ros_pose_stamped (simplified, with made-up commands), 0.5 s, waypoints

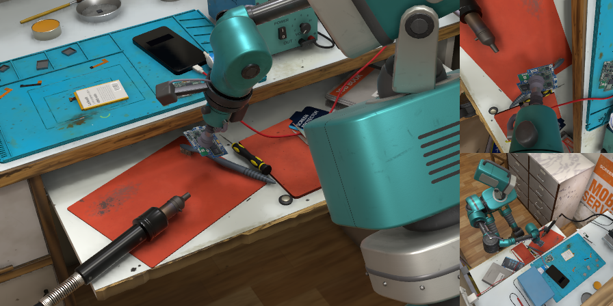R 460 98 74, 31 26 -92, 94 5 33, 0. Camera -422 440 772, 73 -32 -61, -44 -89 -7
pose: {position: {x: 0.4602, y: 0.0984, z: 0.0738}, orientation: {x: 0.658, y: 0.724, z: 0.203, w: 0.028}}
gripper: {position: 0.0000}

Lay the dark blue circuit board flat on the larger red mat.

pose: {position: {x: 0.4740, y: 0.1510, z: 0.0606}, orientation: {x: 0.630, y: 0.733, z: 0.255, w: 0.041}}
